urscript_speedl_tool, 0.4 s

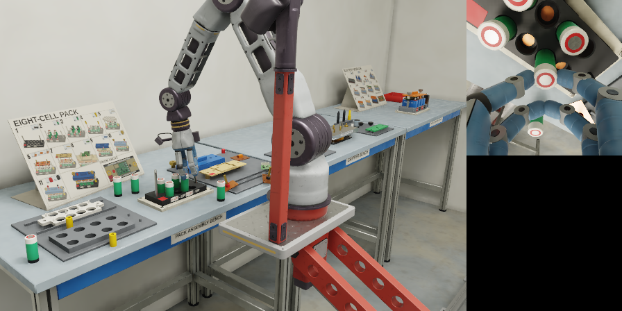R -136 485 1404, 17 99 -1, 3 1 100, 19, tips 18 -16 146, 18 19 147, -18 5 142, -18 -5 142. Base. Camera 1430, 0 29 96, 100 -1 0

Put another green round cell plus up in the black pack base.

speedl(in_tool([0.004, 0.000, 0.024, 0.00, 0.00, 0.00]), a=5)
rq_move(247)
set_thumb([0.000, 0.000, 0.000])
set_index([0.000, 0.000, 0.000])
set_middle([0.000, 0.000, 0.000])
set_ring([0.000, 0.000, 0.000])
set_base([0.000, 0.000, 0.000])
